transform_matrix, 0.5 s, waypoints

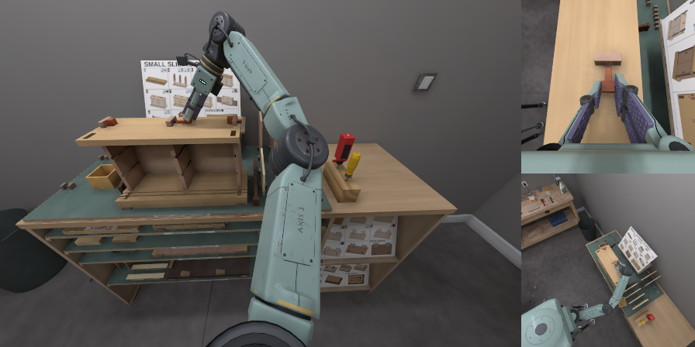R 812 190 326, 1 59 -81, 100 -2 0, 21. Base. Camera 243 -5 509, 80 -4 -60, -6 -100 0
matrix: 0.015 1.000 0.006 0.812 0.811 -0.016 0.585 0.190 0.585 -0.004 -0.811 0.326; gripper: 0.021
base: 0.000 0.000 0.000

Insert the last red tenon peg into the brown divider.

matrix: 0.016 1.000 0.008 0.812 0.810 -0.018 0.587 0.193 0.587 -0.003 -0.810 0.324; gripper: 0.000
